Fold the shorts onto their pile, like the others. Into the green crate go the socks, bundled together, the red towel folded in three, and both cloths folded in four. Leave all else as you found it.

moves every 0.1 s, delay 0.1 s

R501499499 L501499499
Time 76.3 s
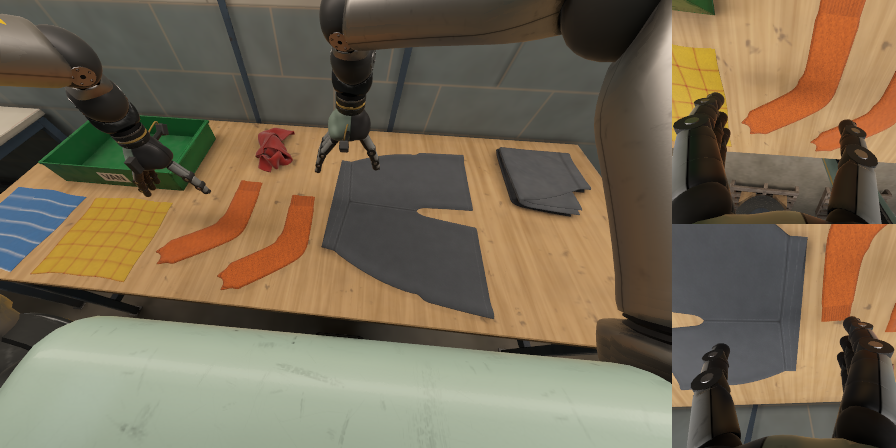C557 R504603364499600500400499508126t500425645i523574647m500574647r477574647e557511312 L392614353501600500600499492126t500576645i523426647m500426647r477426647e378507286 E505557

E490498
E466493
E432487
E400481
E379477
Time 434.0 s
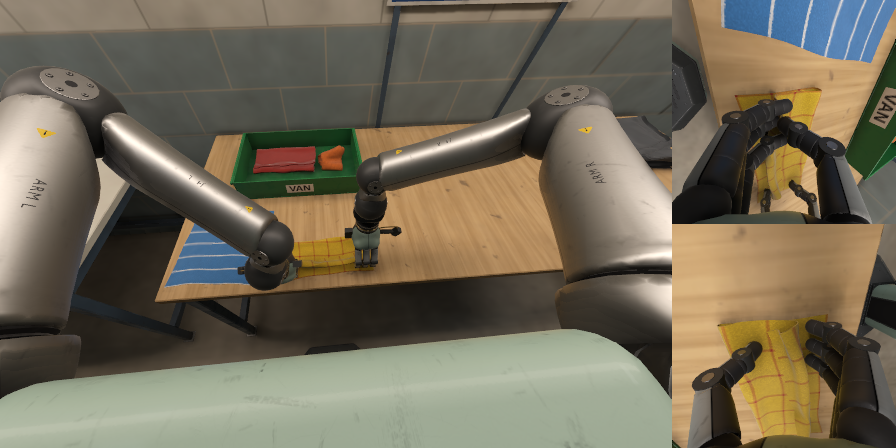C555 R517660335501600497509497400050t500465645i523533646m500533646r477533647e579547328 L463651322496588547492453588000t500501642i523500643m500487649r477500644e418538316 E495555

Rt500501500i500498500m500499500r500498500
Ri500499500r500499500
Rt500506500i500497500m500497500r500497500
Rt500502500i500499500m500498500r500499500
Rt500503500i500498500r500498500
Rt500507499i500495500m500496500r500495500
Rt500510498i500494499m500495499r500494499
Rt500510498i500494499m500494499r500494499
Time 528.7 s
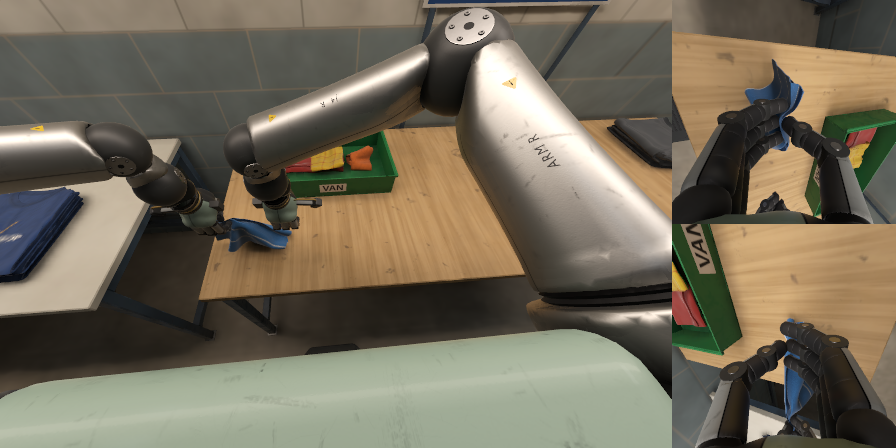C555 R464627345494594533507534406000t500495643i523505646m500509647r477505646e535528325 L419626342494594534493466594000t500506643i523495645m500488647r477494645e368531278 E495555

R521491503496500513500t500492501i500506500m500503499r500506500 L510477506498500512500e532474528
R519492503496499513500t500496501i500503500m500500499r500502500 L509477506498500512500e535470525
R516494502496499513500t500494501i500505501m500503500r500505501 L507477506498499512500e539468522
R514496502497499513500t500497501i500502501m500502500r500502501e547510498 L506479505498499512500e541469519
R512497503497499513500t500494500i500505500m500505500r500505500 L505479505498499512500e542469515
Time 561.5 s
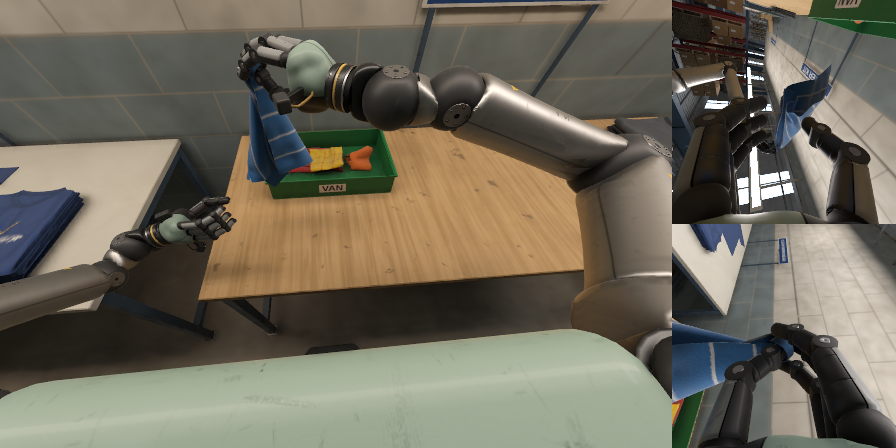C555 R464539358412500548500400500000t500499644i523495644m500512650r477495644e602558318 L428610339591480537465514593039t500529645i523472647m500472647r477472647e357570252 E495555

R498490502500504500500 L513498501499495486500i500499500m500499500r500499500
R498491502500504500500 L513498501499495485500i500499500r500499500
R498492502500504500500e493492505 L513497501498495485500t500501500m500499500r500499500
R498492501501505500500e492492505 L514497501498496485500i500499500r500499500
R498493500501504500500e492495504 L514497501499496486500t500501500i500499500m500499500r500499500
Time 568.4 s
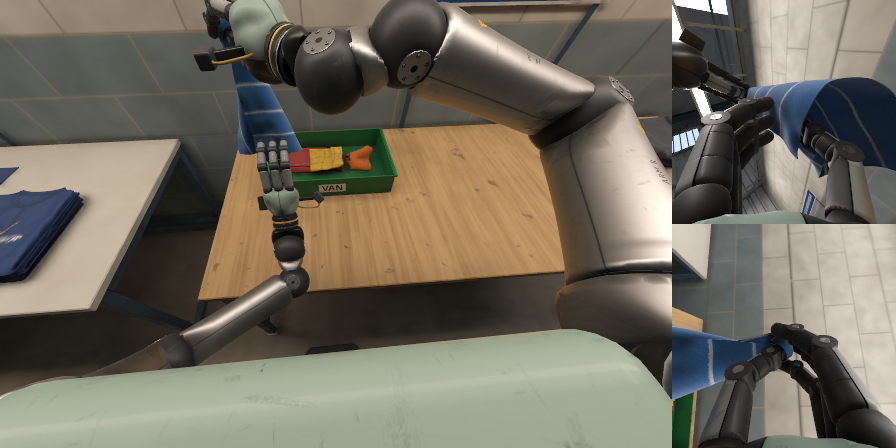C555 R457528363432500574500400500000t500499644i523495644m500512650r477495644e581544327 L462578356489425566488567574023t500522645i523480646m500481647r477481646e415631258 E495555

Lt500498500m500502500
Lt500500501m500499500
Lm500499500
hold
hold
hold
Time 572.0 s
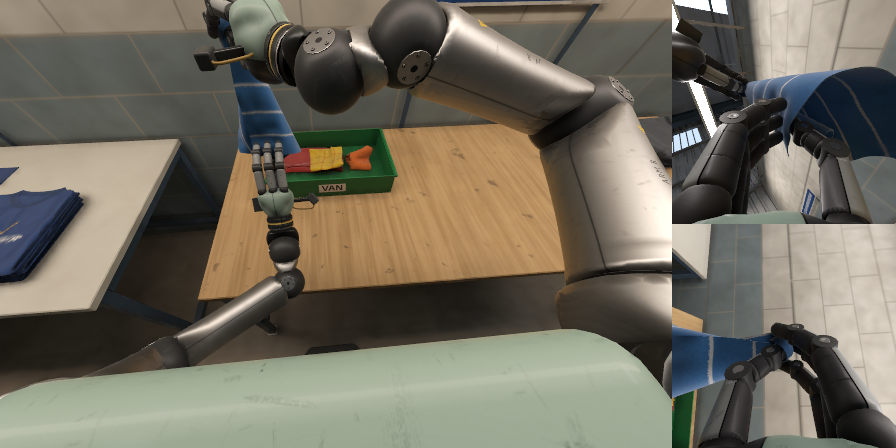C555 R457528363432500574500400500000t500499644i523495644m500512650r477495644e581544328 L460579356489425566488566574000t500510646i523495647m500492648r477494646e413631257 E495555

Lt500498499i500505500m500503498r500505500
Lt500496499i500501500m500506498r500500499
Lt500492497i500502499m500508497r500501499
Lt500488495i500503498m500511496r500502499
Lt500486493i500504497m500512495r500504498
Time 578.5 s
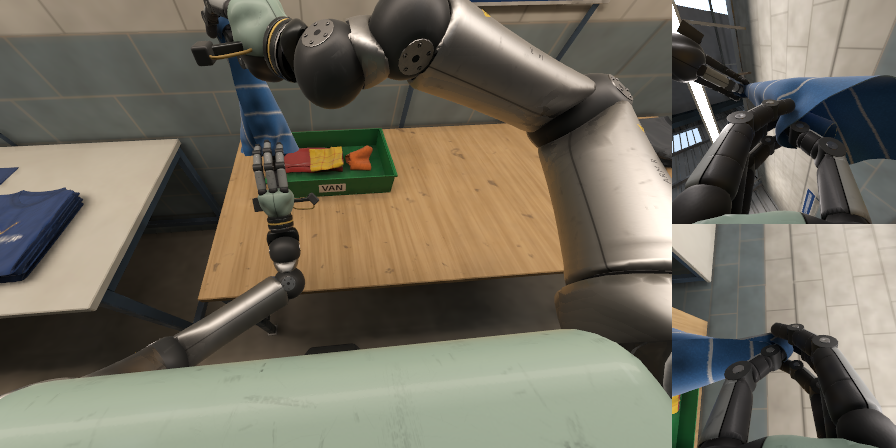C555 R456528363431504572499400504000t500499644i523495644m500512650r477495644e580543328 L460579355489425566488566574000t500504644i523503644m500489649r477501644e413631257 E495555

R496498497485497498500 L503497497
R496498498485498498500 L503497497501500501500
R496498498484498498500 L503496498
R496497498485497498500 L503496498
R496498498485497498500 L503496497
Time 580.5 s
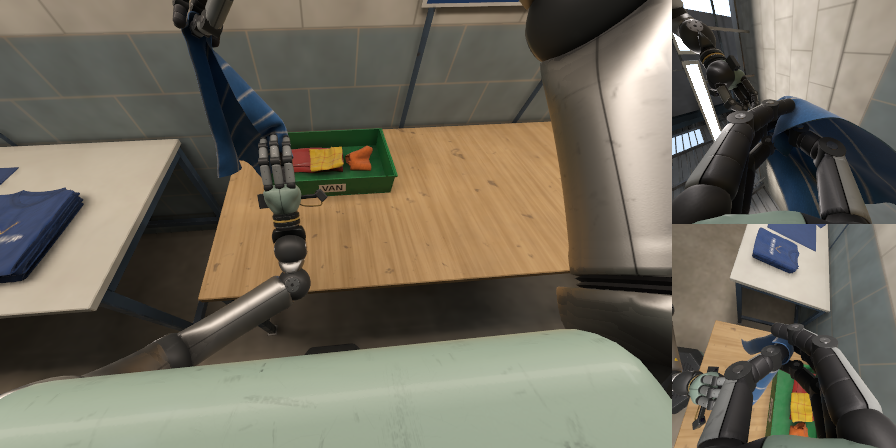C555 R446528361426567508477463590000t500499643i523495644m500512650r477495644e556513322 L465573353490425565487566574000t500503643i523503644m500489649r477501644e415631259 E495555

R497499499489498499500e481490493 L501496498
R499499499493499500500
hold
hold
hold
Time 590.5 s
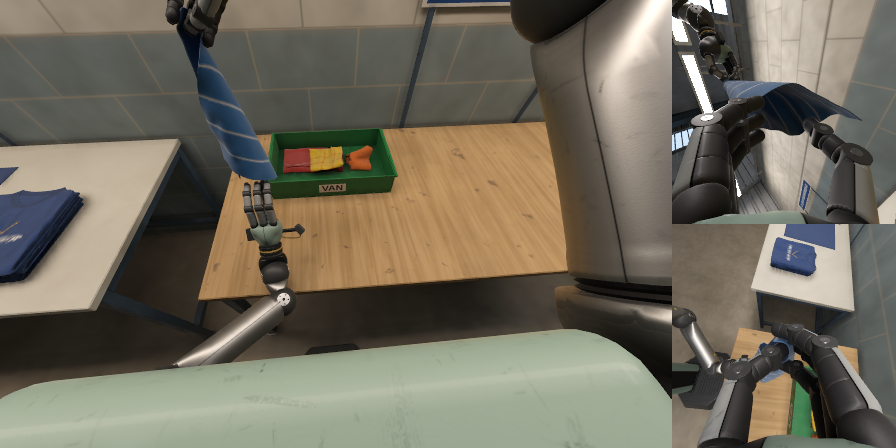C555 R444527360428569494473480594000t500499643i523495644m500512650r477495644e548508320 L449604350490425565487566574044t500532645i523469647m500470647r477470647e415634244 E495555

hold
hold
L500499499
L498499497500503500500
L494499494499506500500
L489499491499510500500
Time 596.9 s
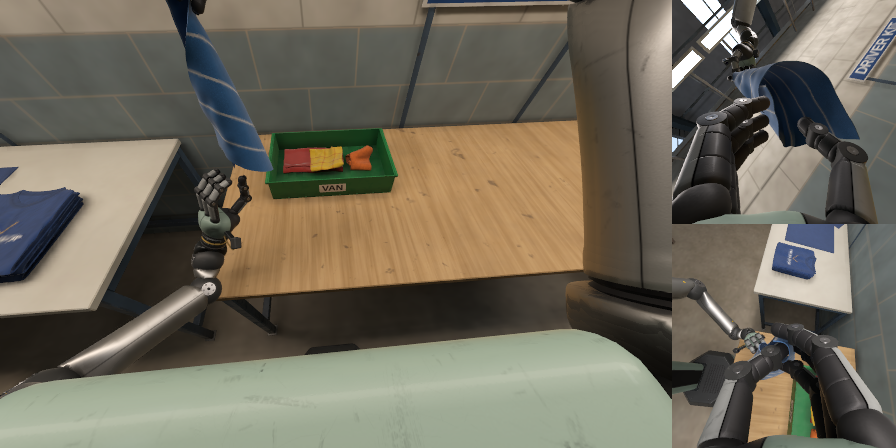C555 R446517358428569494473480594000t500499643i523495644m500512650r477495644e548500314 L438592345543423547551564558033t500525644i523475646m500475646r477475646e381615243 E495555

R502498498 L509495500t500498500r500501500
L505497500t500501500
Lr500501500
Lr500501500
hold
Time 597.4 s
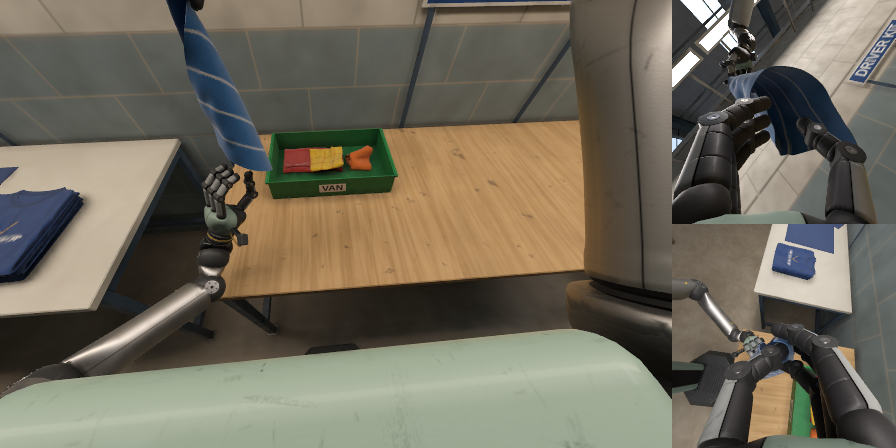C555 R447516358428569494473480594000t500499643i523495644m500512650r477495644e548499314 L442590346543423547551564557029t500524644i523477646m500477646r477476646e381615244 E495555

hold
hold
R502500498
hold
hold
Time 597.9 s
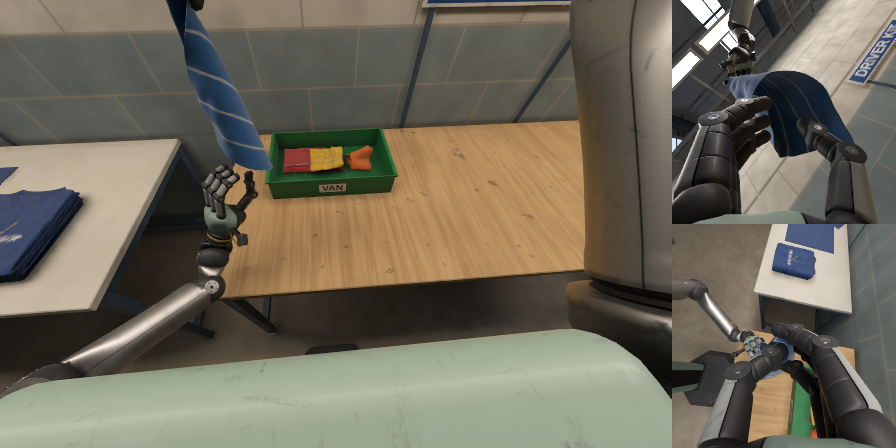C555 R447516358428569494473480594000t500499643i523495644m500512650r477495644e548500314 L442590346543423547551564557030t500524644i523477646m500477646r477477646e381615244 E495555

R502499498
hold
hold
hold
hold
hold
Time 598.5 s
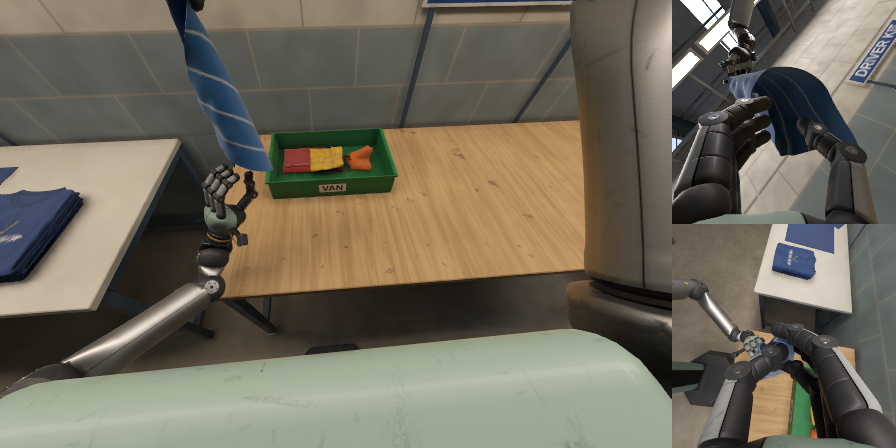C555 R447516357428569494473480594000t500499643i523495644m500512650r477495644e548500314 L442590346543423547551564557030t500524644i523477646m500477646r477477646e381615244 E495555

hold
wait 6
L501499499501502499500
L500499499502505498500t500497500i500502500m500502500r500501500
L500498500502507497500t500498500r500502500
L500498501503509496500i500501500m500501500r500501500
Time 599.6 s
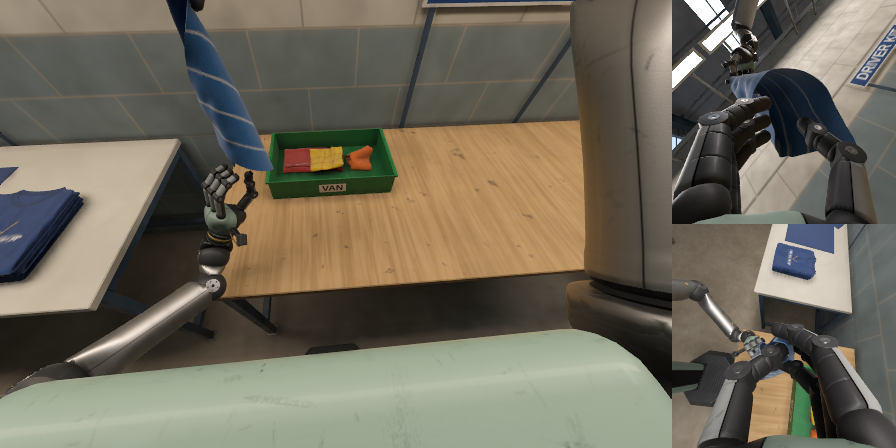C555 R447516357428569494473480594000t500499643i523495644m500512650r477495644e548500314 L442590346543422545554562556029t500524644i523477646m500477646r477477646e382616245 E495555

L500497501504511495500i500501500
L500497500504511495500i500499500
L501496500504511495500t500498500i500501500m500501500r500501500
L501495500504511495500t500500501
L501494500504510495500t500497500i500504500m500504500r500503500
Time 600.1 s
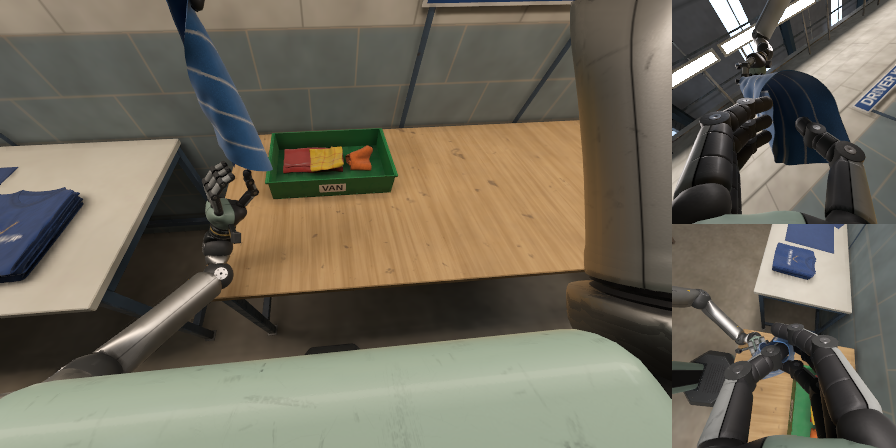C555 R447516357428569494473480594000t500499643i523495644m500512650r477495644e548500314 L441589346544415531570553548026t500522644i523478646m500478646r477479646e390621249 E495555

L501493500503510496500i500501500m500501500r500501500
L501491500502507498500t500499500
L501489499501503499500
L501488498t500497499i500502500m500502500r500501500
L501487498t500499500i500501500m500501500r500500501
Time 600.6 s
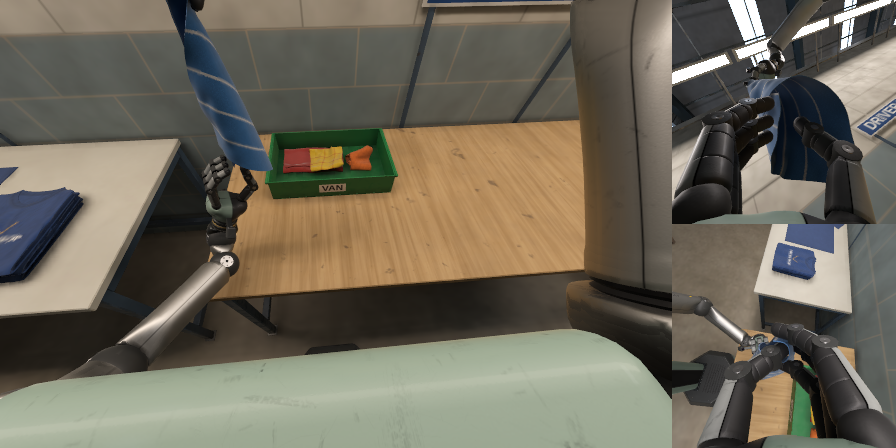C555 R447516357428569494473480594000t500499643i523495644m500512650r477495644e548500314 L441585346542412521579547540022t500520645i523480646m500480646r477480646e396624252 E495555

L501486499t500501500i500500501m500500501
L502486499t500498500i500501500m500501500r500501500
L502487500t500500501m500501500r500502500e494494505
L502488500t500497501i500504500m500504500r500505500e494494506
L502491499t500498499i500502499m500502499r500502499
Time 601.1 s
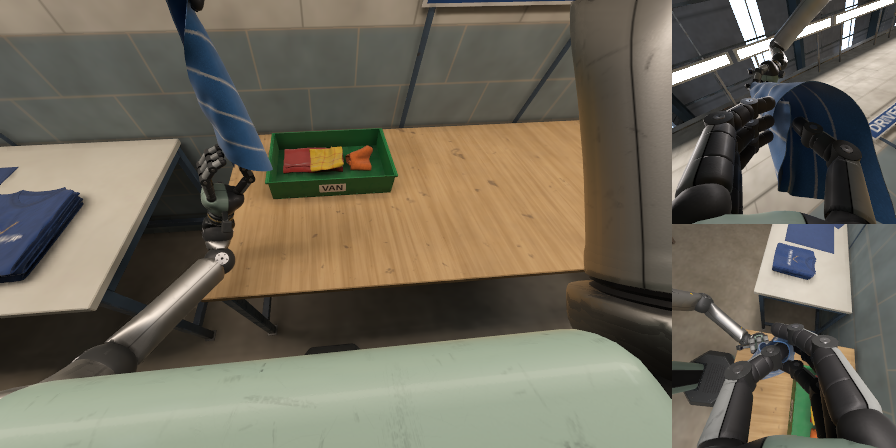C555 R447516357428569494473480594000t500499643i523495644m500512650r477495644e548500314 L441578346542412521579547540020t500519644i523482647m500481647r477481647e392622253 E495555

L501493499t500499500i500501500m500501500r500501500
Lt500498500i500501500m500501500r500501500
Lt500495499i500502500m500502500r500503500
Lt500491497i500505499m500505499r500505499
Lt500490496i500505498m500505498r500506498
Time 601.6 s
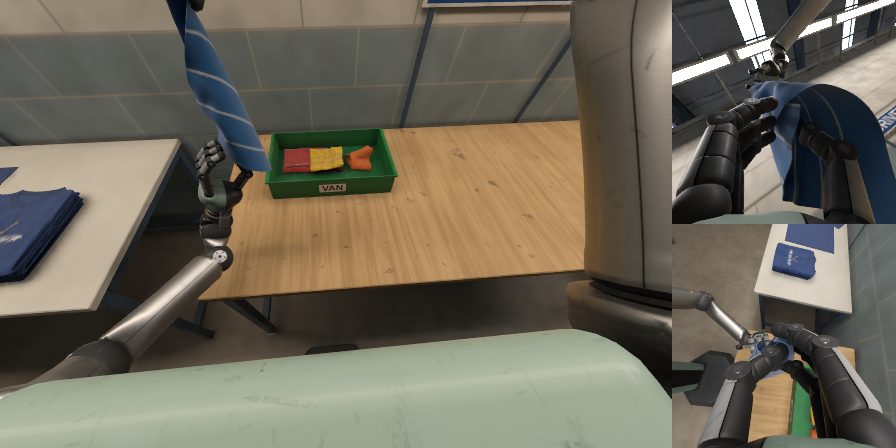C555 R447516357428569494473480594000t500499643i523495644m500512650r477495644e548500314 L441575347542412521579547540014t500516645i523484646m500484646r477485647e391620254 E495555

Lt500494498i500504499m500504499r500504499
Lt500499500i500501500m500501500r500501500
Lt500503502
Li500499501m500499501
Lt500503502
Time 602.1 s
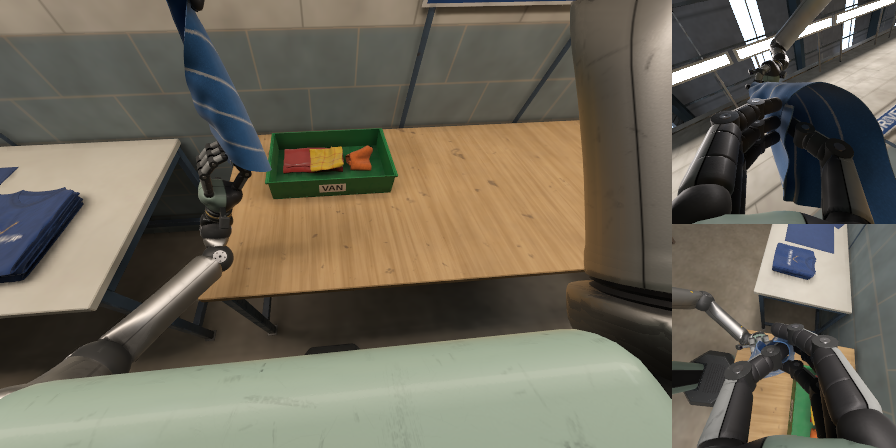C555 R447516357428569494473480594000t500499643i523495644m500512650r477495644e548500314 L441575347542412521579547540003t500509642i523489645m500488645r477489646e391620254 E495555

Lr500499501
Lt500502501
hold
hold
hold
hold
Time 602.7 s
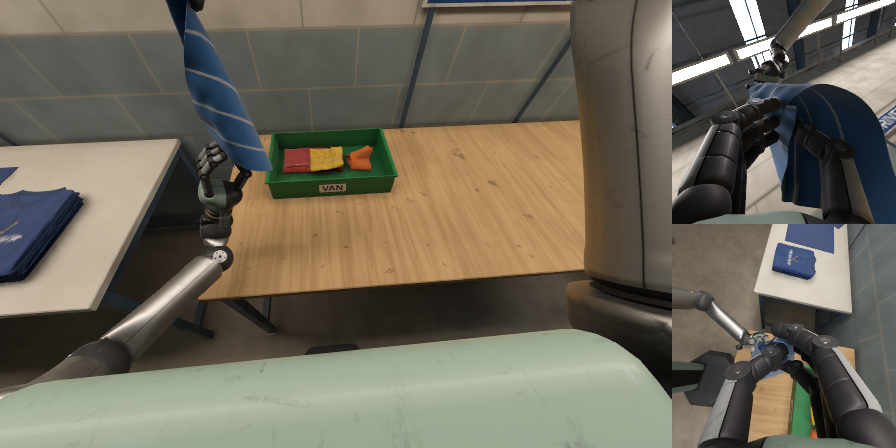C555 R447516357428569494473480594000t500499643i523495644m500512650r477495644e548500314 L441575347542412521579547540007t500512644i523488646m500488646r477488647e391620254 E495555

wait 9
Lt500501500
L502500499t500500501r500502500
Lt500496500i500504500m500504500r500505500
hold
Lt500495500i500504500m500504500r500505500
Lt500496500i500504500m500504500r500505500
Lt500496500i500504500m500504500r500505500
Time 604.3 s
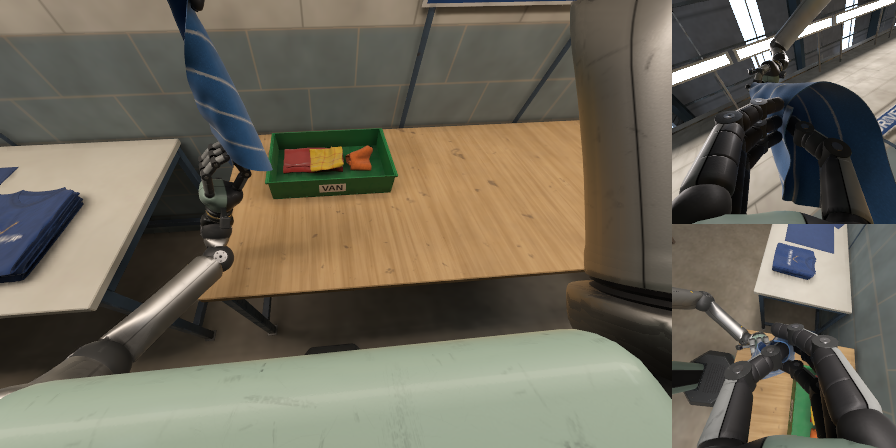C555 R447516357428569494473480594000t500499643i523495644m500512650r477495644e548500314 L441576347542412521579547540001t500509645i523491646m500491646r477493647e391620254 E495555

Lt500495500i500504500m500505500r500505500
Lt500494500i500504501m500506500r500504500
Lt500493499i500504500m500507499
Lt500496498i500501500m500505498
Lt500491496i500503499m500508497r500504499
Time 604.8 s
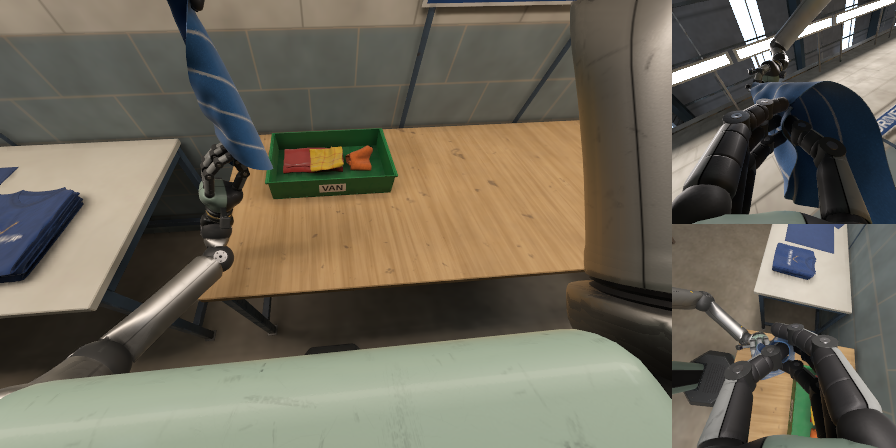C555 R447516357428569494473480594000t500499643i523495644m500512650r477495644e548500314 L441576347542412521579547540000t500508647i523497647m500491649r477499647e391620254 E495555

Lt500487494i500504498m500511496r500505498
Lt500485492i500505497m500512495r500506497
Lt500485493i500504498
Lr500502499
hold
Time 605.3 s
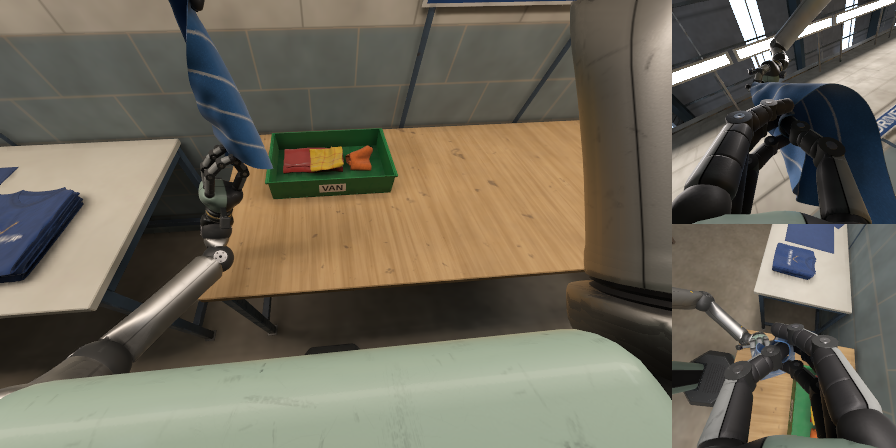C555 R447516357428569494473480594000t500499643i523495644m500512650r477495644e548500314 L441576347542412521579547540000t500505646i523502644m500489649r477505644e391620254 E495555

hold
hold
hold
hold
hold
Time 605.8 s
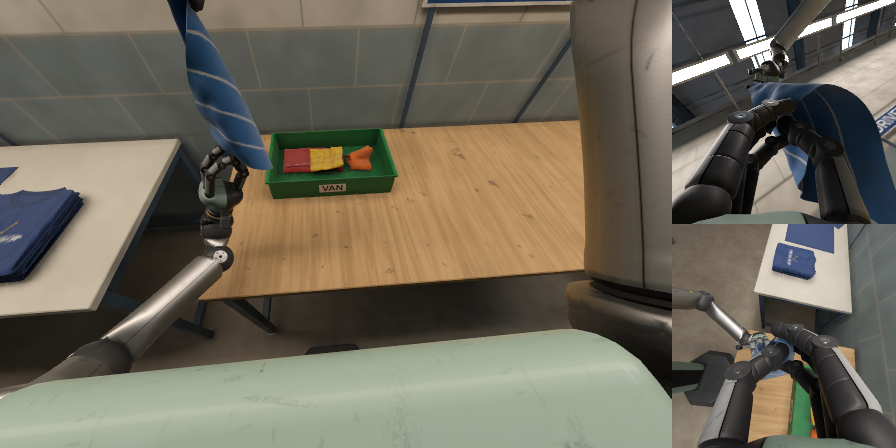C555 R447516357428569494473480594000t500499643i523495644m500512650r477495644e548500314 L441576347542412521579547540000t500504645i523503644m500488649r477505644e391620254 E495555

hold
hold
hold
hold
hold
hold
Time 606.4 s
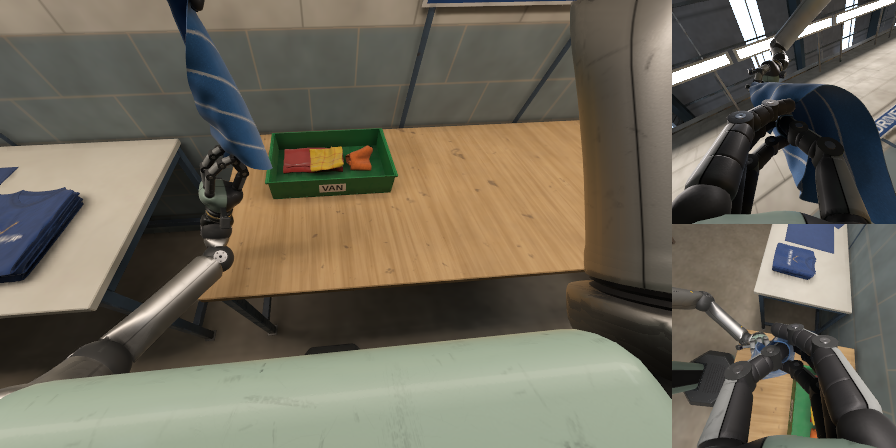C555 R447516357428569494473480594000t500499643i523495644m500512650r477495644e548500314 L441576347542412521579547540000t500504645i523503644m500488649r477505644e391620254 E495555

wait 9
R502500498 L500499499
R505503498501499501500 L498499499498501502500
R508506497502498502500 L494499500496502505500
R513511496503498503500 L490499500494503508500
R516515495505497504500 L486499501492505510500
R516516495505497505500 L485499500491506511500
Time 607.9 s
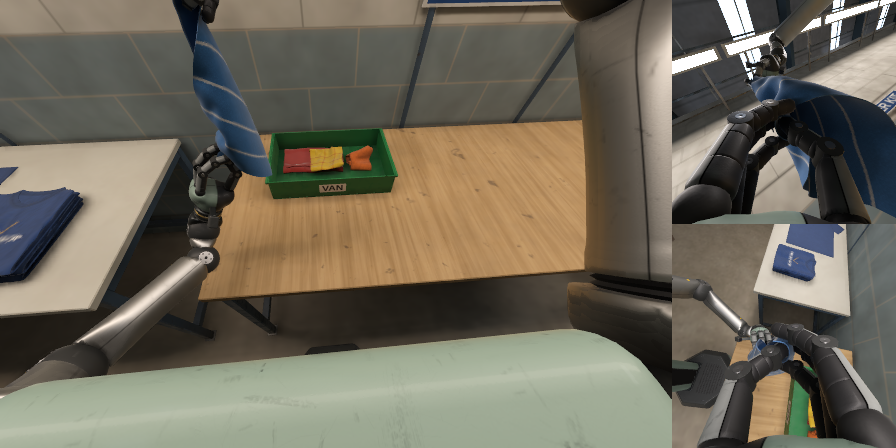C555 R450520357426567495471476593000t500499643i523495644m500512650r477495644e555504317 L438576347550417525576556533000t500504645i523503644m500488649r477505644e385616252 E495555

R516516494505496505500 L485499500491505512500
R515517493505496505500 L486499499491505512500
R514517492505496505500 L486498498491505511500
R514518493505496505500 L487498498491505511500
R514518493505496505500 L488499498491506512500
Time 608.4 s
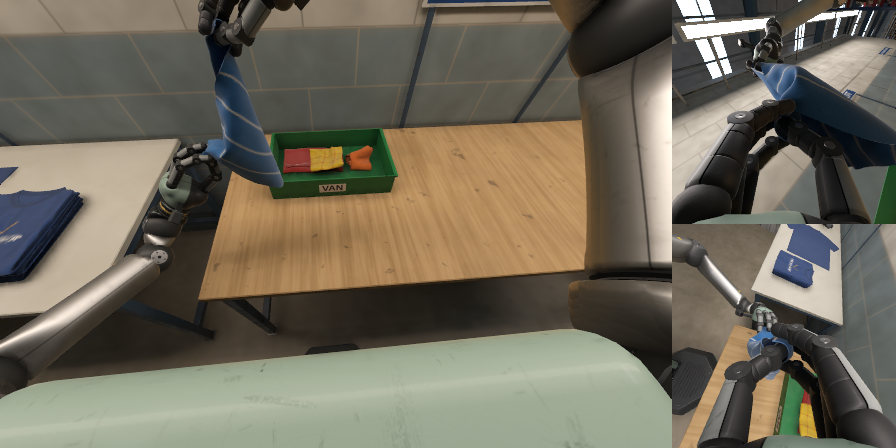C555 R457529354420560496468463587000t500499643i523495644m500512650r477495644e573518323 L430576347569435532565575514000t500503645i523503644m500488649r477505644e369601246 E495555

R513519492505497505500 L489499497491506511500
R512520492505496505500e524524500 L490500496492505511500
R511521491505496505500e523522498 L491500495492505511500
R511521491505497504500e522521497 L491501493492505510500
R511521490505497504500e519523497 L491501492492505510500
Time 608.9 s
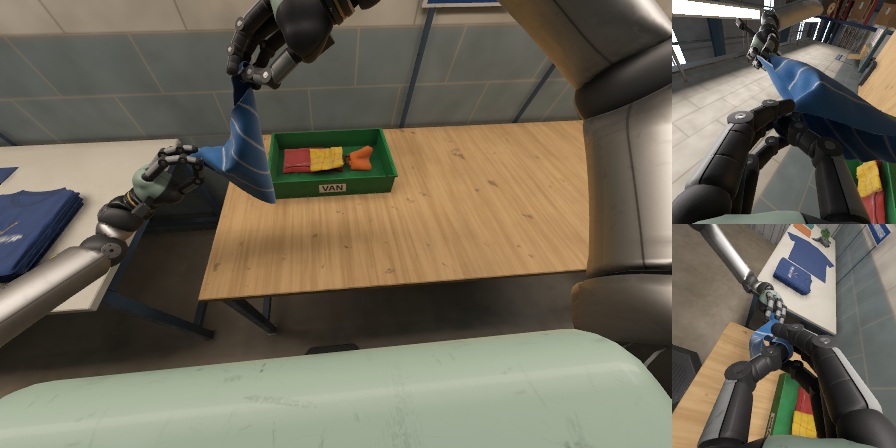C555 R463540350415553497467452581000t500499643i523495644m500512650r477495644e586531324 L424577346583456533548587495000t500503645i523503644m500488649r477505644e359584242 E495555

R511520490505496505500 L492502491492505510500
R510521490505496505500 L493502490492505510500
R509520491505497504500 L494502490493504510500
R509520490504497504500 L495503490493504510500
R508521490504497505500 L495503489492505510500
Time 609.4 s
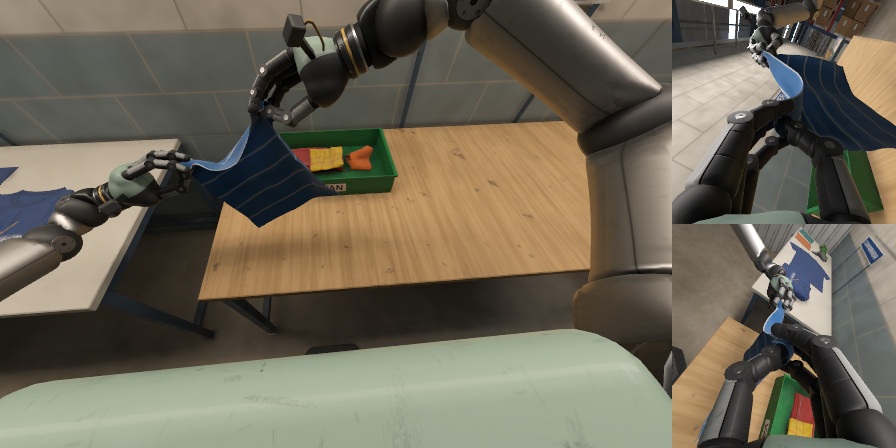C555 R468552346411546497467442574000t500499643i523495644m500512650r477495644e597544321 L420579341592477531530593478000t500503645i523503644m500488649r477505644e354570238 E495555

R508521490505496505500 L497502489492505509500
R508521490505496504500 L498502490493505509500
R507522490504497504500 L498503490493505509500
R507522489504498504500 L498502490494504509500
R507521489504497504500 L499503489494504508500
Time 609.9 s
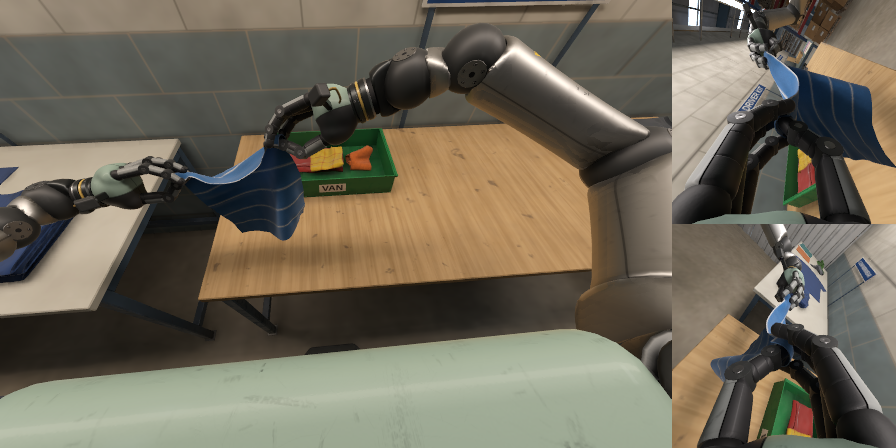C555 R471564341408539495468433567000t500499643i523495644m500512650r477495644e605555317 L418581337597497524512592462000t500503645i523503644m500488649r477505644e353560235 E495555

R507521489504497504500e511515490 L500503489494504508500
R506521489504497504500e512513489 L501503489494504508500
R506521489504497504500 L500503488494504508500
R505521489504498504500 L500503488494503508500
R505521489504498504500 L501502488494503508500
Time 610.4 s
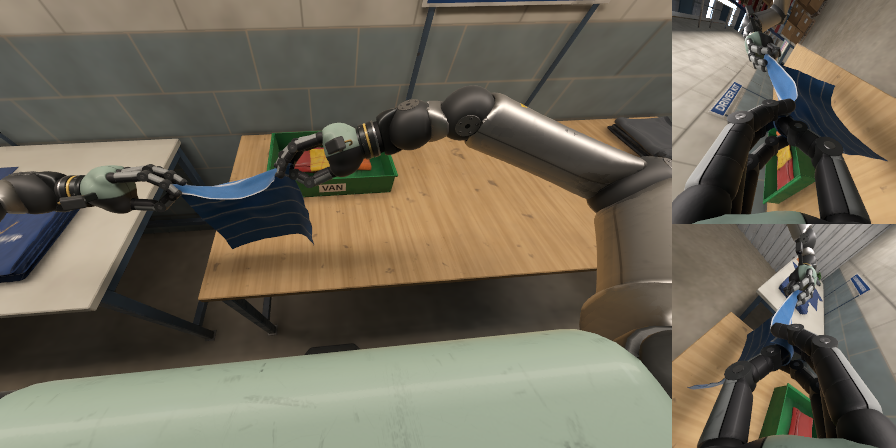C555 R474576335406533493470426560000t500499643i523495644m500512650r477495644e611563311 L417584331598513517497587452000t500503645i523503644m500488649r477505644e352556235 E495555

R505521489504497504500 L501503488494504508500
R504520489504497504500 L502503488494504508500
R503515492503498503500 L502502490496503506500
R503509494502499502500 L502501492497503504500
R502503496
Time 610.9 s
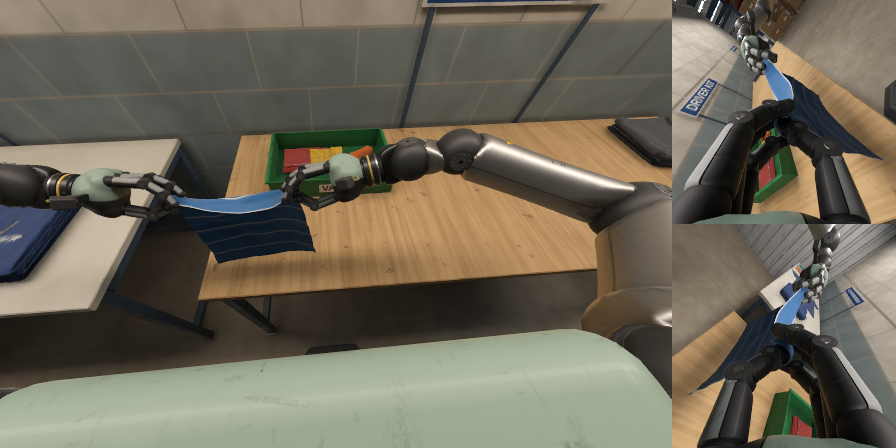C555 R476586331404528492472420554000t500499643i523495644m500512650r477495644e615571306 L417586326596526509483581444000t500503645i523503644m500488649r477505644e352555236 E495555

hold
hold
hold
hold
R501499500
